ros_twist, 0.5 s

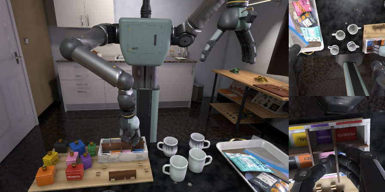R 468 -41 833, -11 7 -99, -14 99 8, 0, tips 0 -9 145, 23 7 147, 0 7 146, -23 7 147. L 567 292 1255, 0 0 -100, 0 -100 0, 126, tips 0 76 145, 23 -74 147, 0 -74 147, -23 -74 147. Base. Camera 1136 40 1322, -93 -3 -35, -4 100 2

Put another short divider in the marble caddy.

right_twist: {linear: {x: 0.001, y: 0.000, z: -0.018}, angular: {x: -0.02, y: 0.00, z: 0.00}}
right_gripper: {position: 0.000}
right_thumb: {thumb_x: 0.000, thumb_y: 0.000, thumb_z: 0.000}
right_index: {index_x: 0.000, index_y: 0.000, index_z: 0.000}
right_middle: {middle_x: 0.000, middle_y: 0.000, middle_z: 0.000}
right_ring: {ring_x: 0.000, ring_y: 0.000, ring_z: 0.000}
left_twist: {linear: {x: 0.000, y: 0.000, z: 0.000}, angular: {x: 0.00, y: 0.00, z: 0.00}}
left_gripper: {position: 0.126}
left_thumb: {thumb_x: 0.000, thumb_y: 0.000, thumb_z: 0.000}
left_index: {index_x: 0.000, index_y: 0.000, index_z: 0.000}
left_middle: {middle_x: 0.000, middle_y: 0.000, middle_z: 0.000}
left_ring: {ring_x: 0.000, ring_y: 0.000, ring_z: 0.000}
cmd_vel: {linear: {x: 0.000, y: 0.000}, angular: {z: 0.000}}
